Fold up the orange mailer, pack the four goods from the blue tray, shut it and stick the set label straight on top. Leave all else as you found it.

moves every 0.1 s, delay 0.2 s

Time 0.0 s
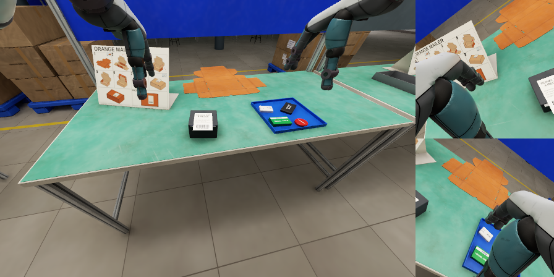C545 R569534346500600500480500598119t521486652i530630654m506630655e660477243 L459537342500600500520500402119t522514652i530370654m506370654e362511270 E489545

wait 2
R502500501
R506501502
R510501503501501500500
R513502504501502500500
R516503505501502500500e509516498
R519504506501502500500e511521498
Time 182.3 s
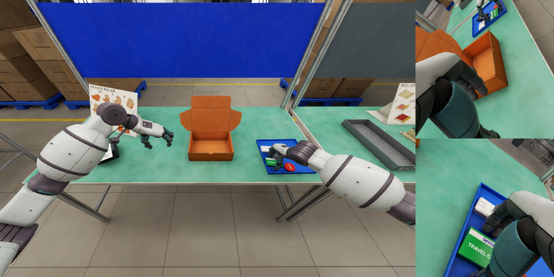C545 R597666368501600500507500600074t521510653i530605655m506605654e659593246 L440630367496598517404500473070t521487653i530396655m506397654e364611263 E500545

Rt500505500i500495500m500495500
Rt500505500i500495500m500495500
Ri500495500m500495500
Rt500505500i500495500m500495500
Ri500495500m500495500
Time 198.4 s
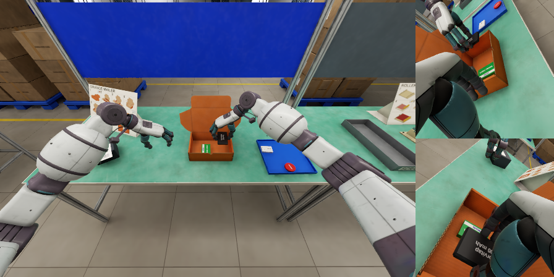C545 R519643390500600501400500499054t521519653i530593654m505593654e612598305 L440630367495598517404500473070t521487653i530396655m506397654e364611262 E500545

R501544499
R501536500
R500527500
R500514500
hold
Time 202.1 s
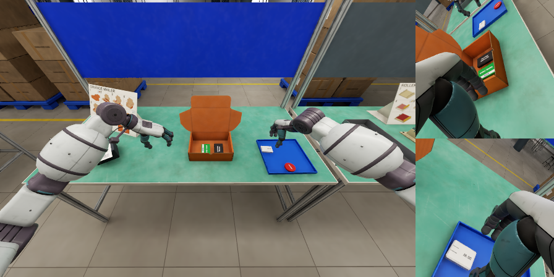C545 R599641387501600500506500600065t522515653i530600655m505600654e655589261 L439630367496598517404500473070t521487653i530396655m506397654e364611262 E500545

hold
hold
R496517505500501500500t500501500
R492534510
R490543512
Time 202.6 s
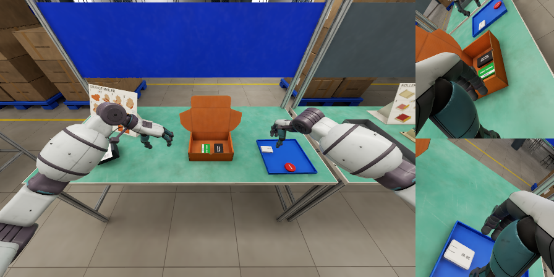C545 R599641388502600500506500600065t522515653i530600655m505600654e654590262 L440630367496598517404500473070t521487653i530396655m506397654e364611262 E500545

R492539511
R495532507
R497525502
R499521500
R500520499
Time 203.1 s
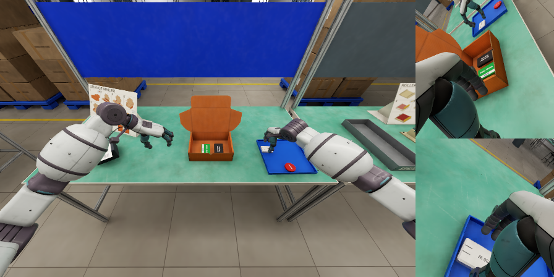C545 R595661393502600500507500600064t522516653i530600655m505600654e647600265 L440630367495598517404500473070t521487653i530396655m506397654e364611262 E500545

R500513500
Re501499500
hold
hold
R501502500t500502500i500498500m500499500
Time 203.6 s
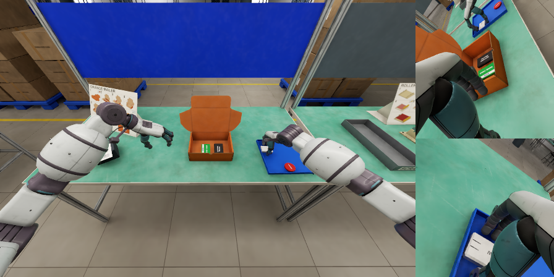C545 R595666393502600500507500600065t521515653i530600654m505600654e647601265 L440630367496598517404500473070t521487653i530396655m506397654e364611263 E500545

R500501500t500505500i500495500m500495500
hold
Ri500495500m500495500
R501501500t500505500i500495500m500495500
Ri500495500m500495500
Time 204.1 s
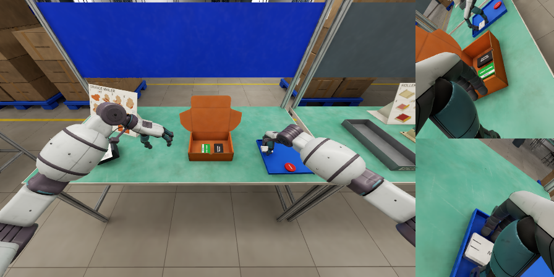C545 R594666393502600500507500600057t521518653i530596655m505595654e647601265 L440630367496598517404500473070t521487653i530396655m506397654e364611262 E500545

Rt500504500i500495500m500495500
Rt500505500i500495500m500495500
Ri500495500m500495500
Rt500505500i500495500m500495500
Rt500501500i500495500m501500500
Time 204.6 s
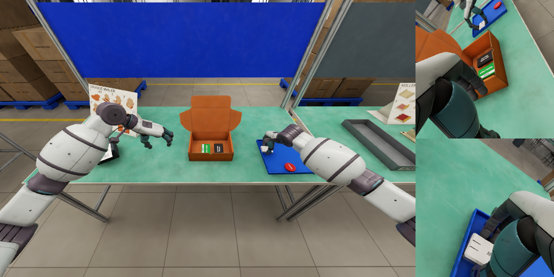C545 R594666393502600500507500600047t521521654i530589655m505588654e647601265 L440629367496598517404500473070t521487653i530396655m506397654e364611262 E500545

Rt500503500i500499500m501500500
R501500500t501507499i500498499m500499499
R500498499t501512498i500496499m500497499
R500490500t501512498i500494499
R499479500i500493499m500496499
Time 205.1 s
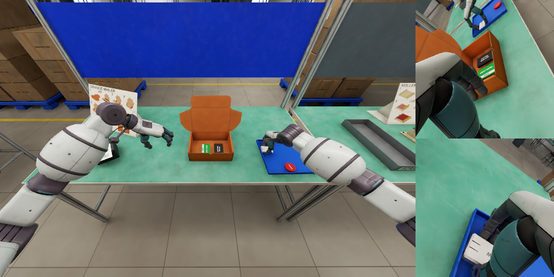C545 R594666393502600500507500600044t521523653i530588654m506587654e647601265 L440630367496598517404500473070t521487653i530396655m506397654e364611262 E500545

R494466498m500495499
R488458495
R484452493e505485506
R484453493500501500500e504485507
R490470496
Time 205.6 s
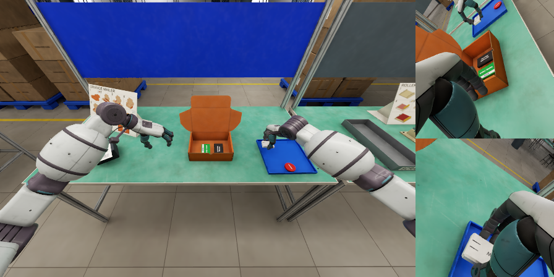C545 R590648391502600500507499600043t521523653i530587655m506587654e649596266 L440630367496598517404500473070t521487653i530396655m506397654e364611262 E500545

hold
hold
R500500501
R496497499500497500500
R478490491500487500500
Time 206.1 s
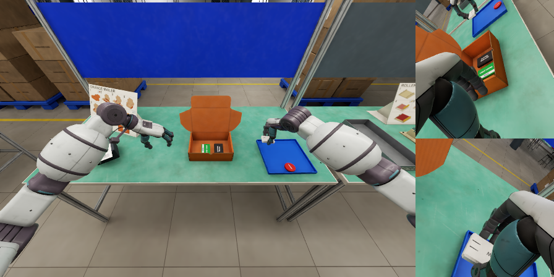C545 R588640390502600500508500600043t521523653i530587655m506587654e650594268 L439630367495598517404500473070t521487653i530396655m506397654e364611262 E500545

R459483484500476500500
R447484487500470500500
R444490493499469500500
R441497500499469501500
R440500505499469501500
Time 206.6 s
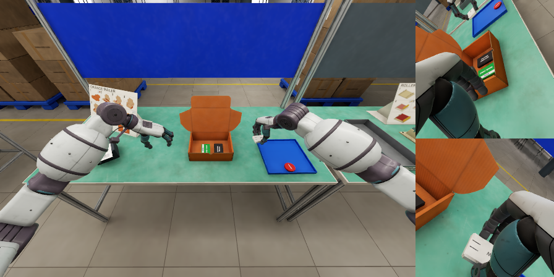C545 R567634385502600501467500594043t521523653i530587655m506587654e648593272 L440630367495598517404500473070t521487653i530396655m506397654e364611263 E500545

R439502506499469501500e472506535
R439502506500469501500e469505536
R440502506500469501500t499511498e465505536
R440502506500470501500
R440502505500470500500
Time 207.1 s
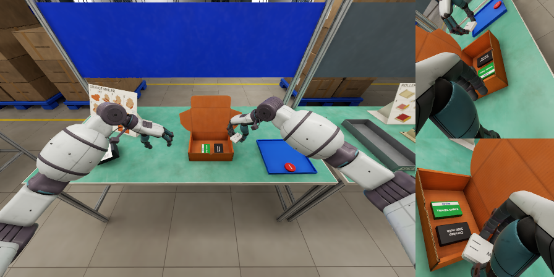C545 R535634387501600502420500560043t521523653i530587655m506587654e632596290 L440630367495598517404500473070t521487653i530396655m506397654e364611262 E500545

R440503505500470500500
R441504506500469500500
R446508505500471501500
R461522503500480500500
R478537502500490500500
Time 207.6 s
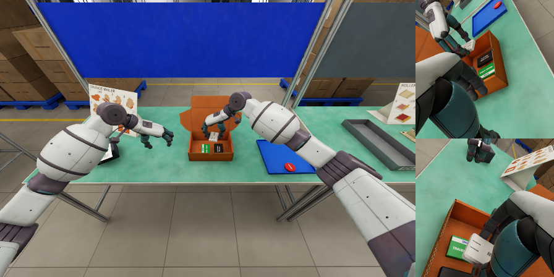C545 R503637390500600502400500508043t520523653i530587655m506587654e605598309 L440630367495598517404500473070t521487653i530396655m506397654e364611262 E500545

R491545501500496500500e486515498
R498544500e493514494
R501537500
R501528499
R500516500
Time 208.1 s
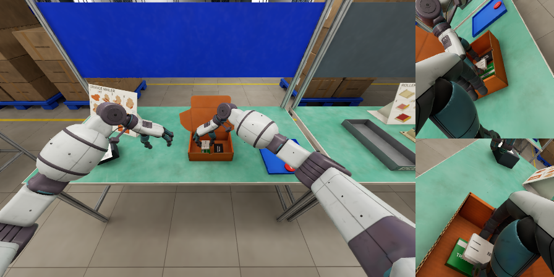C545 R497658390500600501400500499043t520523653i530587655m506587654e596604309 L439629367495598517404500473070t521487653i530396655m506397654e364611262 E500545

Rt501511499
hold
hold
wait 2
Rt501505499i500497499m500498499
R500499500t500500499i500499500m500499500
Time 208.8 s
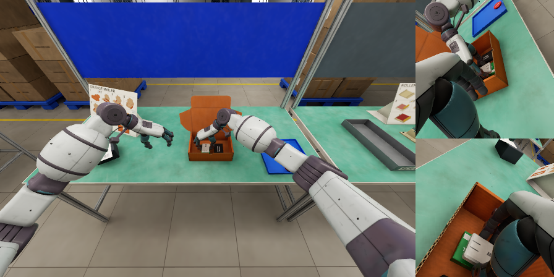C545 R497662391500600502400500499044t521523653i530587655m506587654e595606309 L440630367496598517404500473070t521487653i530396655m506397654e364611262 E500545

Rt500499500i500501500m500501500
R499496501i500501500
R500485500t500500501i500501500m500502500
R500472500t500499500i500502500
R501462500t500496500i500505500m500505500
R502458499i500508500m500508500
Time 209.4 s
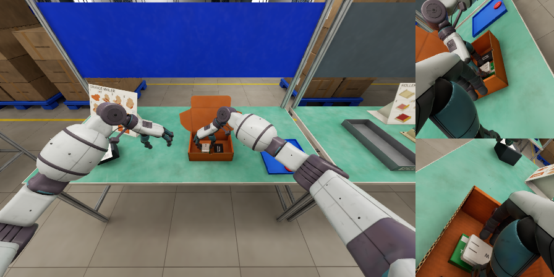C545 R497656390500600502400500499047t521521654i530589655m506589655e597604309 L440630367496598517404500473070t521487653i530396655m506397654e364611262 E500545

R511456499500501500500t501498500i500506500e516482504
R523460498499503500500t501501500m500504500e524482499
R543474496499505500500e536488488
R558490494499506501500e544495477
R566498494499507501500
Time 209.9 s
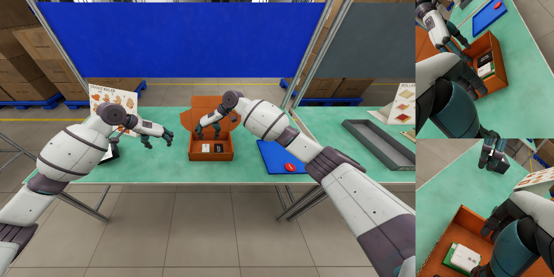C545 R507635390500600502400500503057t521519653i530596655m506597655e608596309 L440630367496598517404500473070t521487653i530396655m506397654e364611262 E500545

R566498494500508500500
R565498494500508500500
R564499494499507500500
R564498494499507499500e537488471
R564499493500507499500e536486470
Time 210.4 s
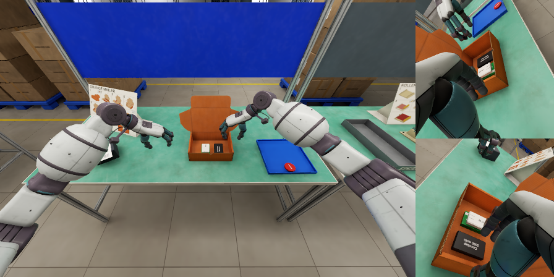C545 R542634386499600502401499517057t521519653i530596655m506597655e631594293 L440630367496598517404500473070t521487653i530396655m506397654e364611262 E500545

R564500491500507500500e534487467
R564502488499507500500e532488465
R563503485500508500500e532487463
R561505481500508500500e531486461
R560507478500507500500e529484459
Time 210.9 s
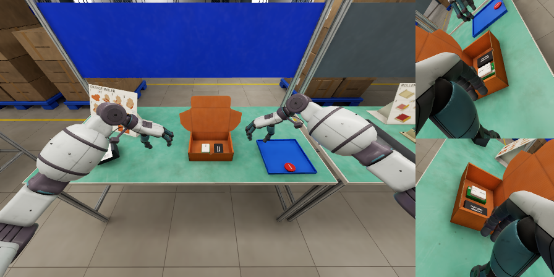C545 R577635381500600502405499530057t521519653i530596655m506597655e650587274 L439630367496598517404500473070t521487653i530396655m506397654e364611262 E500545

R560507476500507499500e527481459
R559509474499507499500e525479459
R558509474499507500500e523477460
R559509474500507500500
R555508476500507500500
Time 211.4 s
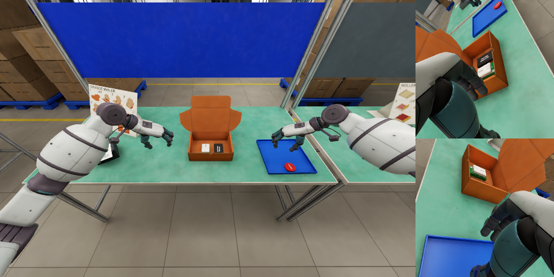C545 R609639368500600502410499543057t521519653i530596655m506597655e664576252 L439630367496598517404500473070t521487653i530396655m506397654e364611262 E500545

R534504485
R512502495
R500501501499501499500
hold
hold
